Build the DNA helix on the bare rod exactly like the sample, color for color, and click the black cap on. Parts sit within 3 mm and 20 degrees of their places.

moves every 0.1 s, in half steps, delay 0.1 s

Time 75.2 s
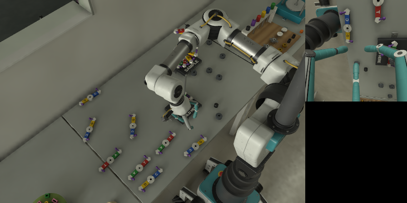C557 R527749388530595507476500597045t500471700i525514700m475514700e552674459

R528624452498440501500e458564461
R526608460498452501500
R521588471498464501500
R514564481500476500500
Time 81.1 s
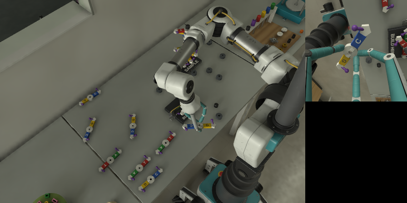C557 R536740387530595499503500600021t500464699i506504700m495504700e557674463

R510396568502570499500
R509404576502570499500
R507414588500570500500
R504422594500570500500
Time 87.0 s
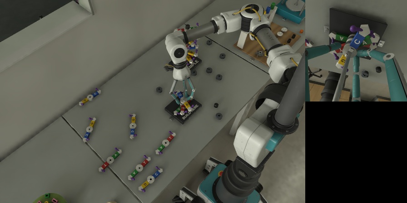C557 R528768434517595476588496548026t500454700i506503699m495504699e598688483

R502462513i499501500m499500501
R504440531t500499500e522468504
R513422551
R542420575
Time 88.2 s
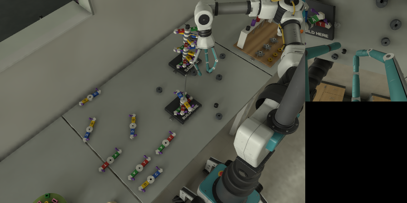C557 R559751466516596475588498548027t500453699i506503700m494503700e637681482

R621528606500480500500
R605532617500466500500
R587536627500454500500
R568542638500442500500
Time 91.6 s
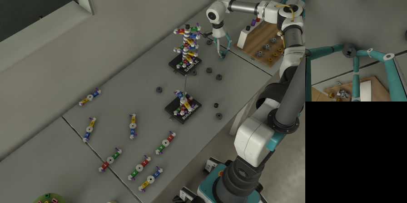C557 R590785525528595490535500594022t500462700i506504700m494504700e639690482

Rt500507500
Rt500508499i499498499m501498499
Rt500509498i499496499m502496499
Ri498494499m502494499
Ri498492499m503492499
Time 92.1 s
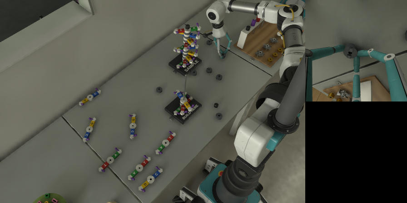C557 R590785525528595490535500594021t500465700i506505700m494505700e639690482

hold
hold
R501478494
R501456487
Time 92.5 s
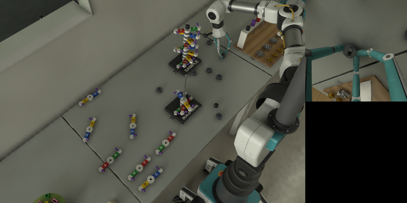C557 R590785525528595490535500594021t500464700i506504700m495504700e639690482

R503426469
R501404446
R496392420
R489390399
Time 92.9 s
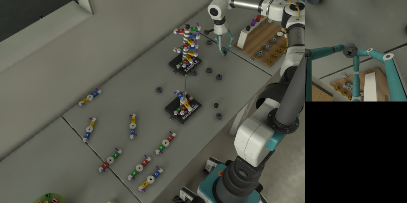C557 R590774520528596490534500594021t500464700i506504700m495504700e644687481

R478394384499502498500
R467398377499504498500e515476494
R452404377497508499500e496472501
R442408380497510499500
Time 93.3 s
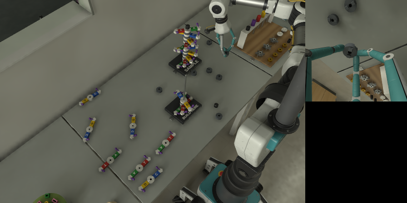C557 R586757502528596490535499594021t500464700i506504700m495504700e650682479

R431410385497514499500
R423412388499516498500
R416414392499518498500
R412414393499518498500e428464515
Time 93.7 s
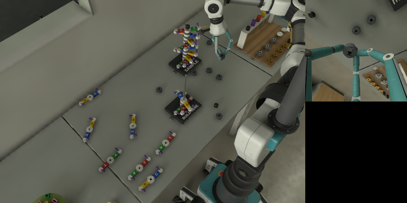C557 R575743484527596488542500591021t500464700i506504700m495504700e645678480

R409414395498518501500e423446512
R407414396498520501500
R407414399500520500500e415428500
R407414399499520498500e412426495
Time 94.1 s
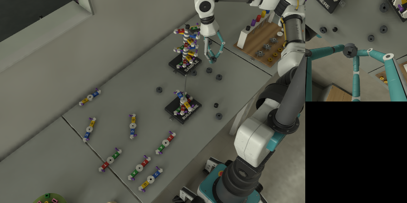C557 R560730468525596485551500586021t500464700i506504700m495504700e632670482

R407414399500518500500
R409418395500518500500
R410428397498516501500
R415438398498514501500e413460482
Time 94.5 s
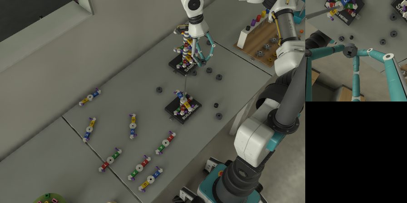C557 R545717452524595483560499580021t500464700i506504700m495504700e616659481

R428456409e419468481
R441474424500506500500e434474482
R458490442
R472500459
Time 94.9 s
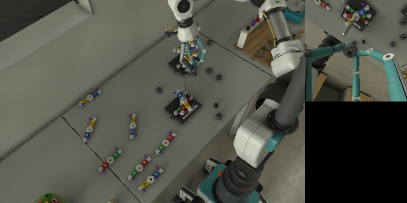C557 R533710438523595481564500577021t500464700i506504700m495504700e602653478

R484504472
R490504482498500501500
hold
hold
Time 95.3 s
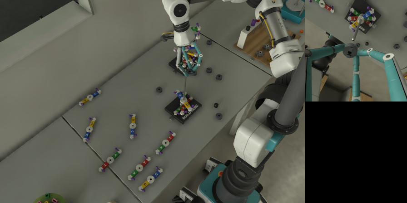C557 R530711434523595481564500577021t500464700i506504700m495504700e597652477

R499498496
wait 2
R493500500502500499500
R485500503505500497500
R480504506
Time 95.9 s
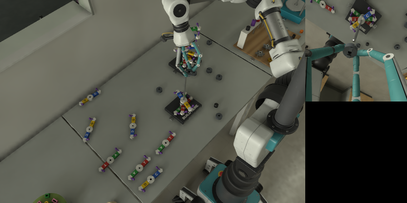C557 R530711434523595481564500577021t500464700i506504700m495504700e597652477

R479504505505500497500
R485508503
R491508501
R496512498502498499500
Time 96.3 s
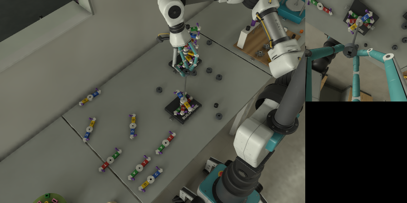C557 R527712435525595483564497577021t500464700i506504700m495504700e593652476

R499514498
R501516497
R501516497
R501522497
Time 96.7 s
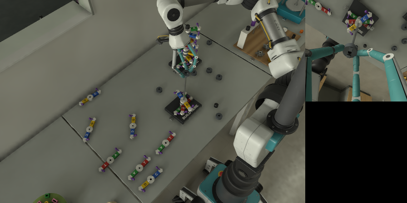C557 R527715435525595483564496577021t500464700i506504700m495504700e592653476

R499530496
R499546496
R501562497
R501580497e503534512
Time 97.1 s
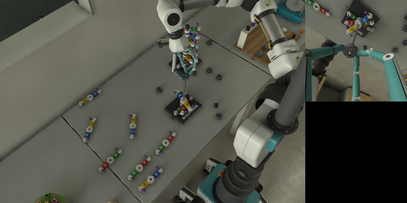C557 R527721435526595484564496577021t500464700i506504700m495504700e592655477

R501598497
R501614497
R501624497
R501624497
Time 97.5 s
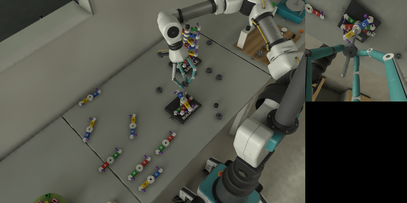C557 R527737435526595483564496577021t500464700i506504700m495504700e591662478

R501616497e494556509
R501600497e495546506
R501584497
R499564496
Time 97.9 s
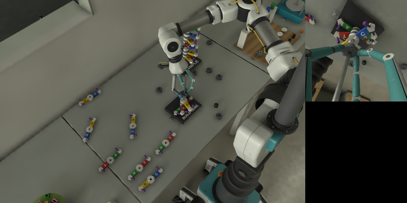C557 R527755435526595483564496577021t500464700i506504700m495504700e590671480

R501548497
R499532496
R501520497
hold
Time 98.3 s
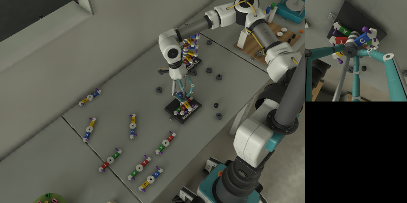C557 R527763435526595483564496577021t500464700i506504700m495504700e589675480

R501504497
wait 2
Rt500490500i499500499m500500499
Rt500483500i498499498m499499498
Rt500481500
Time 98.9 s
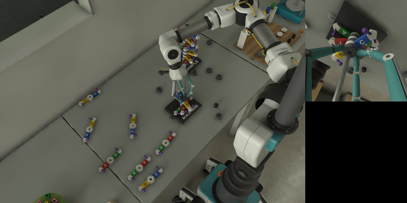C557 R527764435525595483564496577022t500462699i506504700m495504700e589676480

Rt500495500i498498498m500498498
Rt500506500
Rt500509500m502498500
Ri499497500m503497501
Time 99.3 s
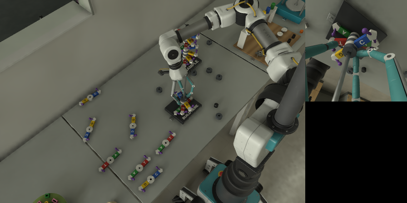C557 R527764435525595483564496577030t500449700i505504698m493503698e589676480

hold
hold
hold
R503496501
R505492504
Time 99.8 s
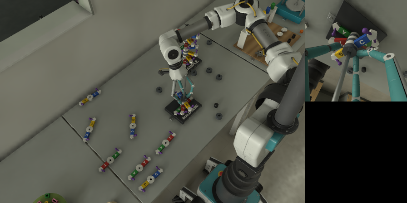C557 R527764435525595483564496577027t500454700i506503699m495503700e589676480

R503484508
R497472509500502500500i499501500m500501500
R483458521500508500500
R469450533501518502500t500499500
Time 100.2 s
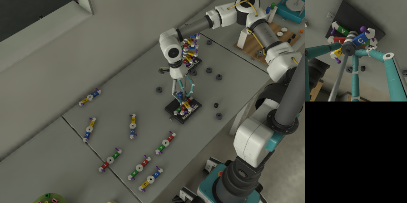C557 R527762437525595483564497577026t500454700i506502699m495501700e590675480

R461456549499534503500
R456472557499550503500
R460490559499562503500e522506507
R464502554499566503500e525508507
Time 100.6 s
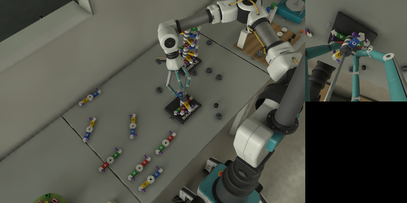C557 R521756443521595479575497566027t500453700i506503699m494503700e591673481

R470508548499566503500e527510508
R474508540499562503500e525512507
R474508537499552503500e521510505
R474506533499542503500
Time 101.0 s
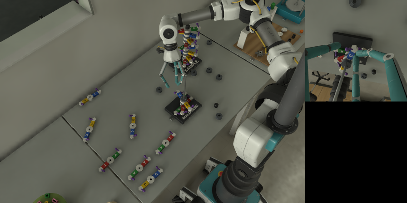C557 R515757451512595473594499535027t500453700i506503699m494503700e595674482

R475502527499530503500
R479500519500520500500
R485498513500512500500
R487498506500508500500
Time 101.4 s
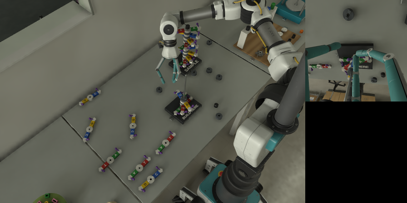C557 R511758456505595470599500516027t500453700i506503699m494503700e596675482

hold
hold
hold
hold
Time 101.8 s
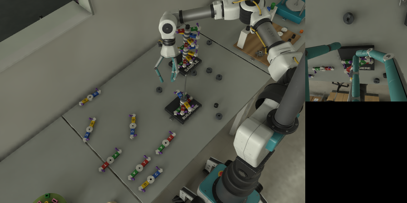C557 R509758457504595470599500513027t500453700i506503699m494503700e595676482

B501500504
B503499515
B505499531
B508498546
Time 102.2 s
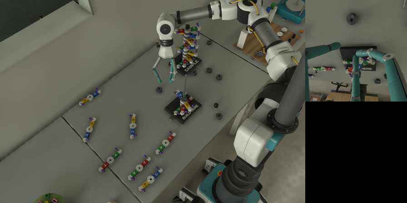C557 R506758456505595470599500516027t500453700i506503699m494503700e592676482

B511498557
B513497565
B513497568
B513497567
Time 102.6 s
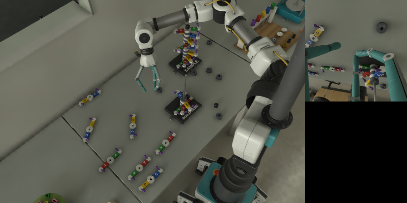C557 R484758443510595471594500533027t500453700i506503699m494503700e567676485

B512498562
B510498553
B507499541
B505499526
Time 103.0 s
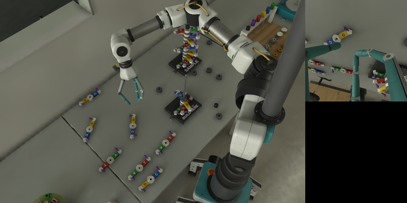C557 R465758427515595474587500549027t500453700i506503699m494503700e538676483

hold
hold
hold
hold
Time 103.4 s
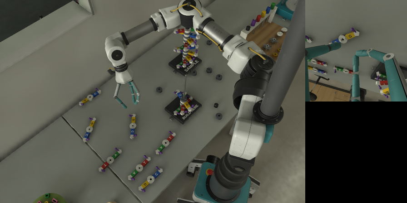C557 R463758424516595474585500552027t500453700i506503699m494503700e531676481

hold
R483500504500508500500
R463500513500516500500
R437502524501532502500
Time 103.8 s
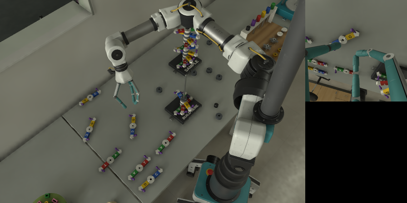C557 R462758425515595474586500550027t500453700i506503699m494503700e531676481

R419502531499546503500
R412500534499560503500
R412498534499566503500
R417496531501570504500
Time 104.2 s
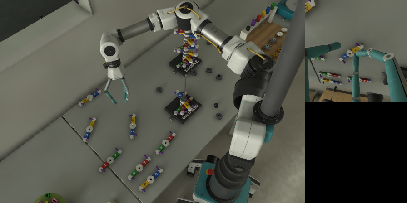C557 R449759429508595471596500527027t500453700i506503699m494503700e528678479

R423498526501572504500
R431500520501572504500
R436502520501572504500e490496492
R438506519502572503500
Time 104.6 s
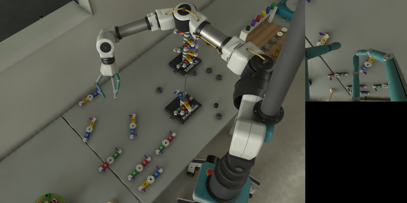C557 R435759434494595470599502487027t500453700i506503699m494503700e526678477

R436510520502572503500
R433514522502572503500
R426518527503572505500
R420524528503572505500
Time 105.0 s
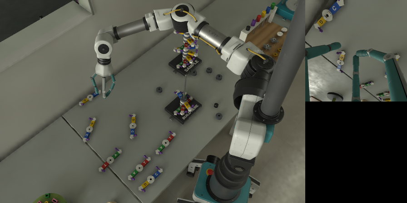C557 R424761438482595476586503450027t500453700i506503699m494503700e524677475

R415528532502572503500
R413538533502570503500
R415546532502566503500
R428552525502556503500
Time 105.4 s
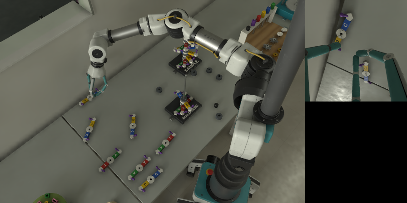C557 R409766444473595486560505420027t500453700i506503699m494503700e517679469

R445552518504544502500
R466546511504532502500
R482536505504522502500
R492524503
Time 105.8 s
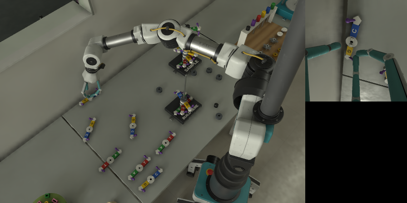C557 R400775448470595494539506408027t500453700i506503699m494503700e510685460

R497516499501506502500
hold
R501502497500502500500
hold
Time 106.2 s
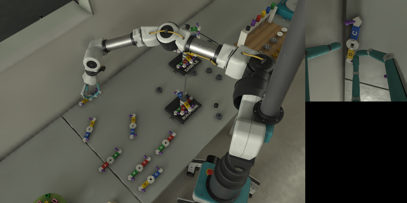C557 R399778449470595496536507407027t500453700i506503699m494503700e509687458

hold
hold
R504504495
R505510494
R505520494
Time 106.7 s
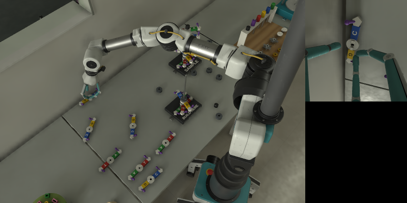C557 R399778448470595496535507407027t500453700i506503699m494503700e508687458

R505526494
R504528495
R502526496
R502520496
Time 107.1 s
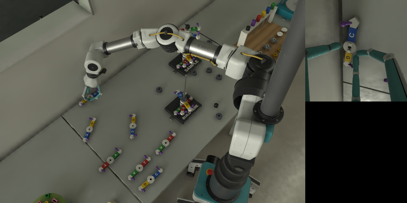C557 R400782448470595496535507407027t500453700i506503699m494503700e508689458

R502516496
hold
hold
hold
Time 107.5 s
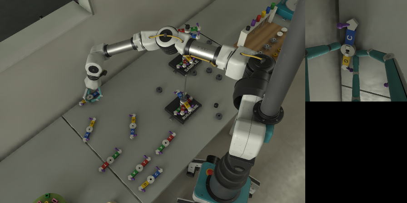C557 R400786448470595496535507407027t500453700i506503699m494503700e508691457

hold
Rt500511500
hold
hold
Rt500506499
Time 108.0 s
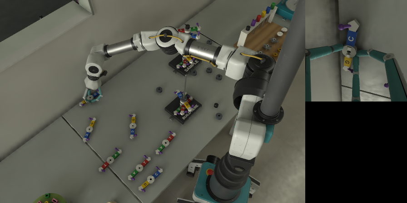C557 R400786448470595496535507407022t500461700i506504699m494503700e508692457

Rt500508499
Rt500510499i500498500m501499498
Rt500510499i500496500m501498498
Ri500493500m502496497
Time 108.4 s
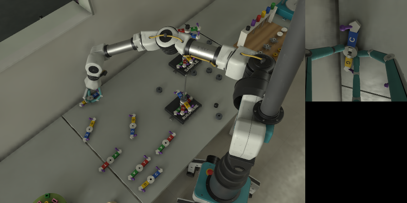C557 R400786448470595496535507407021t500464700i505505700m494505700e508692457

Ri500491500m502494498
Rt500508499i500489499m503492499
hold
hold
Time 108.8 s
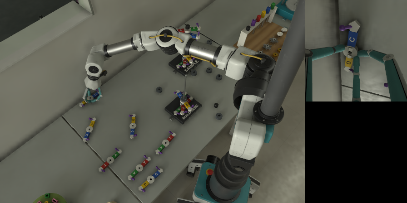C557 R400785448470595496535507407021t500464700i506504700m494504699e508691457

hold
R505478497
R511454495500498500500
R528418488500488500500
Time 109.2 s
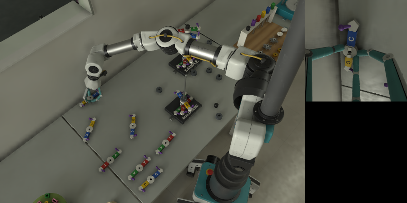C557 R400785448470595496535507407021t500463700i507503701m495503699e508691457

R551394482499476498500
R575380475498462497500e557416565
R596378470499454496500e568418570
R613382466499446496500e576426572
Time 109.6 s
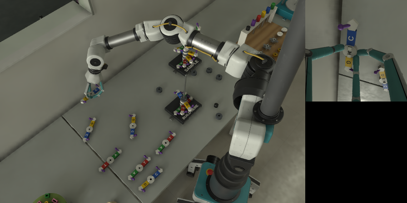C557 R406771445471595492545507411021t500463700i507503701m495503699e514681465

R622388465499440496500
R628394468498436494500
R632400470498434494500
R636404472498430494500
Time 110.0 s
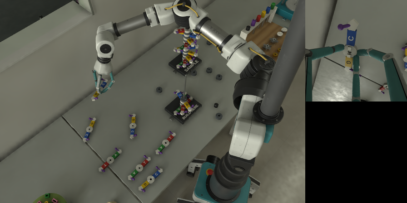C557 R425753440476596484570506429021t500463700i507503701m495503699e527669477

R640408474498428494500
R641412476499426496500e581476544
R643416479499426496500e578480539
R645418481498424494500e574482534
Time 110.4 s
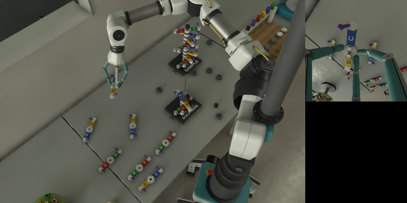C557 R447739436486596476592504461021t500463700i507503701m495503699e540663485

R647422484498424494500e573490532
R647426489498424494500e575494531
R648428493499426496500e574492527
R651430498499428496500e576498526
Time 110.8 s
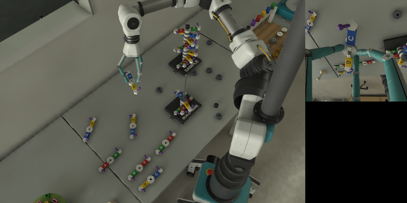C557 R471726433498596473600502501021t500463700i507503701m495503699e553661491

R652432502498430497500e579500523
R654438508497432495500e585506524
R656444515497436495500e588510522
R653454518499442496500e592516522
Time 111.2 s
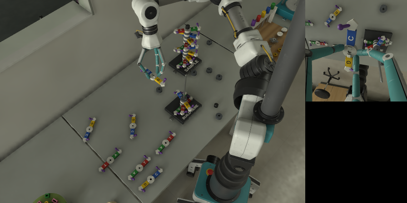C557 R496716434510596474592501539021t500463700i507503701m495503699e566660495

R649466519499450496500e596522519
R631482517499464496500
R609494510498476497500
R580502503
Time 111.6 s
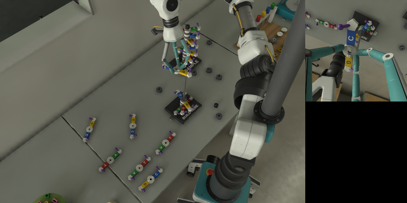C557 R520710437518596478578500563021t500463700i507503701m495503699e581662498

R556506500
R535506498
R519506496
R512502497
